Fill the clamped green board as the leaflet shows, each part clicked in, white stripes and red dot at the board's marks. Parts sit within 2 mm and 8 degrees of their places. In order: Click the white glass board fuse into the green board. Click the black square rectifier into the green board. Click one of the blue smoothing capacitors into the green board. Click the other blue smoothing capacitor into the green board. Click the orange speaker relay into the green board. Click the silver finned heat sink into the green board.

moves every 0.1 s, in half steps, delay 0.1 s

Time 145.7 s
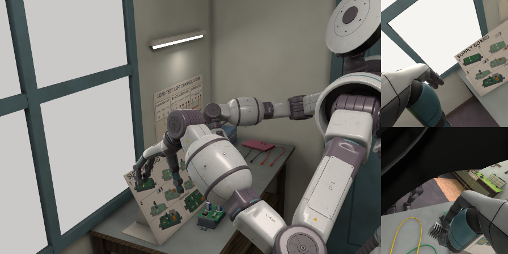C518 R534686671505600494526493404004t522541653i525575654m509556579e630633717 L472637530500600499585500448119t521514652i530370654m506370654e556641441

R467500415498436499500e394490441
R465500414498436499500e393464447
R466502412498436499500e390438450
R463506407498440499500e389428446
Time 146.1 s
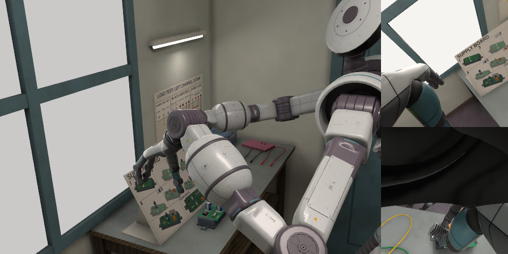C518 R527686652507600495569492428004t522541653i525575654m509556579e604627704 L472637530500600499585500448119t521514652i530370654m506370654e556641441

R462514403498446499500e395438433
R466532412500462500500e414462432
R474546434499476502500e443492441
R488554465e474516461
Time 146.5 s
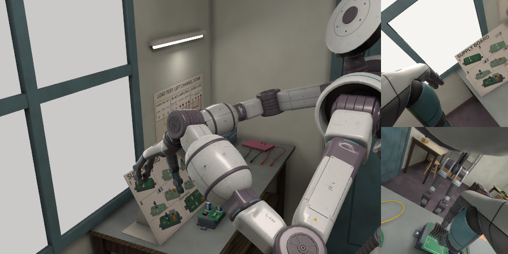C518 R520691636509600497586491450004t522541653i525575654m509556579e588619693 L472637530500600499585500448119t521514652i530370654m506370654e556641441

R495546488e492522479
R500528500
R502512501
hold
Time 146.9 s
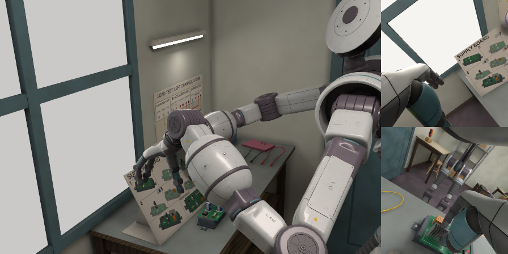C518 R520699633508600496587491452004t522541653i525575654m509556579e585622688 L472637531500600499585500448119t521514652i530370654m506370654e556641441

hold
hold
R499502502500498500500
R496502507498496499500
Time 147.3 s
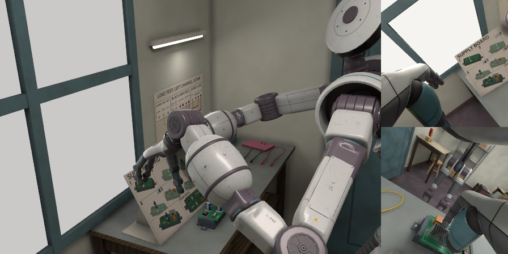C518 R520699633508600496587491452004t522541653i525575654m509556579e585622688 L472637530500600500585500448119t521514652i530370654m506370654e556641441

R496504507497494497500
R497508503
R500510500
R500510500502500501500
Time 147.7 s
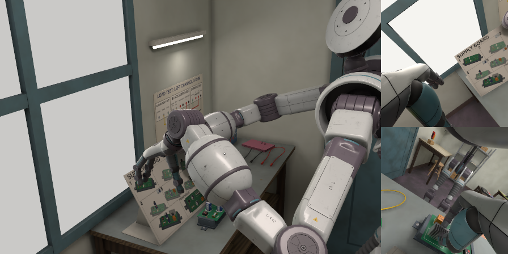C518 R519700634509599495589489455004t522541653i525575654m509556579e584623687 L472637530500600500585500448119t521514652i530370654m506370654e556641441

R500508500
R500510500
R500508500
Rt505521493i502480493
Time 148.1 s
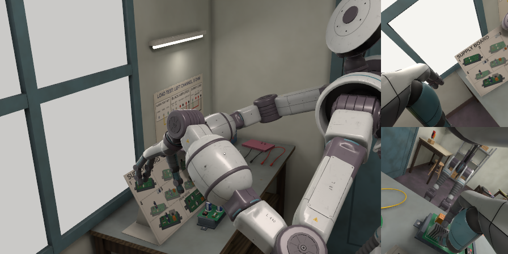C518 R519702634509599495589490455004t522541653i525575654m509556579e584624686 L472637530500600500585500448119t521514652i530370654m506370654e556641441

hold
hold
R502500501
R500504500
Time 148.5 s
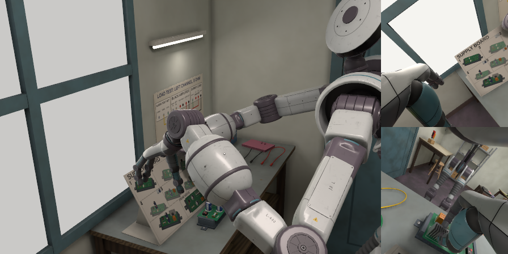C518 R519702634509599496589490455004t522541653i524575654m509556579e584624686 L472637530500600500585500448119t521514652i530370654m506370654e556641441

R500508500
R500510500
R500514500
R501516498
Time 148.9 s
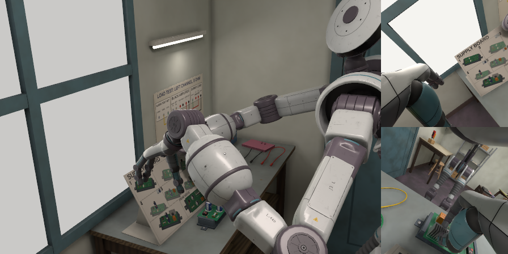C518 R519703634509599496589490455004t522541653i524575654m509556579e584625685 L472637530500600500585500448119t521514652i530370654m506370654e556641441

R501520498
R501522498
R501524498t502521493i504479493
R501524498
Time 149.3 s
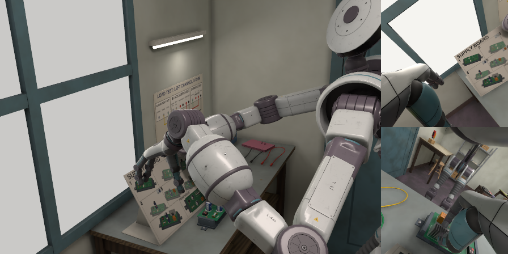C518 R519703634509599496589490455004t522541652i524575654m509556579e584625685 L472637530500600500585500448119t521514652i530370654m506370654e556641441

hold
hold
hold
R501510496t501516495i501484494
R501500496t500505499i500494499
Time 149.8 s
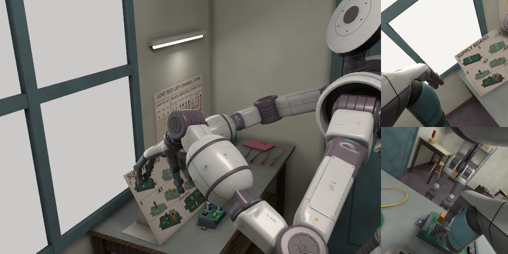C518 R519704634509600496589490455004t522541652i525576654m509556579e584625685 L472637530500600500585500448119t521514652i530370654m506370654e556641441

R501498496t501500500i500501500e501494504
Rt500500499
Ri501501500
R501498498t499500500i500501500
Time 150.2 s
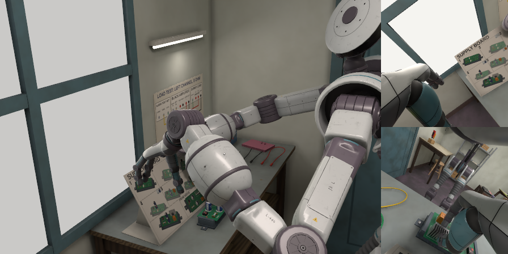C518 R519703634509599496589490455008t522538652i525577655m509556579e584624686 L472637530500600500585500448119t521514652i530370654m506370654e556641441

R501480498t500499500i500503500
R500456500t500499500i500503500
R501424502499500502500i500502500e503462524
R502404507501500502500t500498500i499502500m500499505e505446531
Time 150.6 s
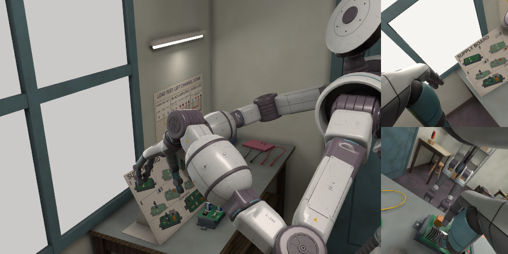C518 R519695634509600496589490455011t522537652i525580655m509556579e585621688 L472637530500600500585500448119t521514652i530370654m506370654e556641441

R503390511501500504500i498502500m500500507e503416539
R504390520501500504500t499498500m500500507e507414540
R509394534503500505500i499501500m500500507e516424543
R514404550t499499501m500500503e527426543
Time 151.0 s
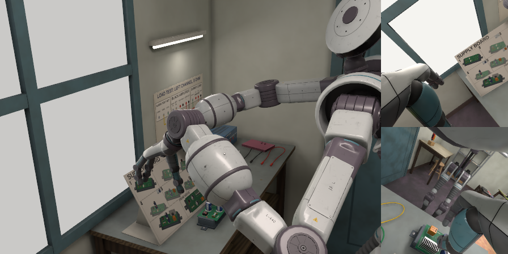C518 R520676637505600497589494455013t522535652i524582655m509555587e586608694 L472637530500600500585500448119t521514652i530370654m506370654e556641441

R521428575501500502500t500499501m500500503e537424551
R526456595501502504500m500500502e548442554
R530490607501502502500e557476555
R527508604501500502500m499500502e553494545
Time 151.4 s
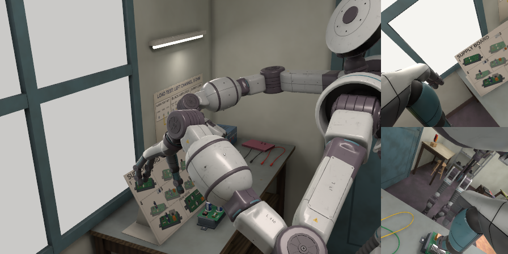C518 R524663652502600498589498454014t521534653i523582655m509555591e593595704 L472637530500600500585500448119t521514652i530370654m506370654e556641441

R520534579e536510527
R513548548504500501500m500499502
R505540518502500501500
R501518504
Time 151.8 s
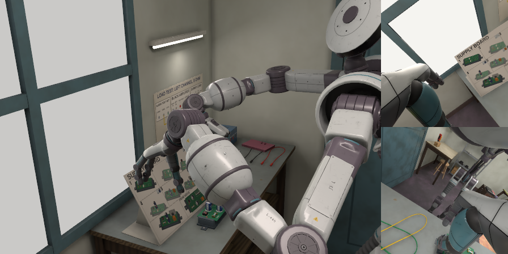C518 R528670667500600499589499454014t521534653i523582655m508554593e601596711 L472637530500600500585500448119t521514652i530370654m506370654e556641441

hold
hold
hold
hold
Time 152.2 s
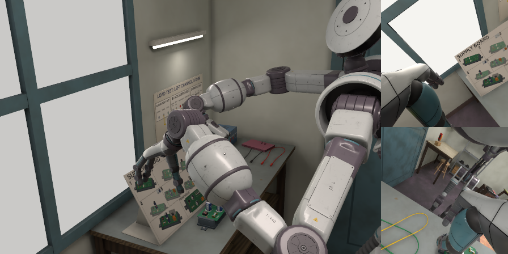C518 R528671667500600499589500454014t521534653i523582655m509554593e601597711 L472637530500600500585500448119t521514652i530370654m506370654e556641441

hold
hold
R500500500
hold
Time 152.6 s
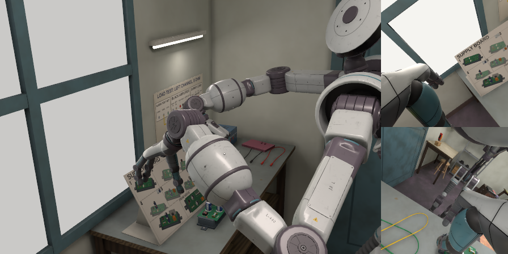C518 R527671667500600499589500454014t521534653i523582655m509554593e601597711 L472637530500600500585500448119t521514652i530370654m506370654e556641441

hold
hold
hold
hold
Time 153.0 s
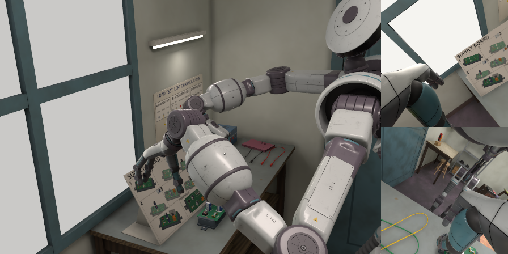C518 R528671667500600499589500454014t521534653i523582655m509554593e601597711 L472637530500600500585500448119t521514652i530370654m506370654e556641441

done
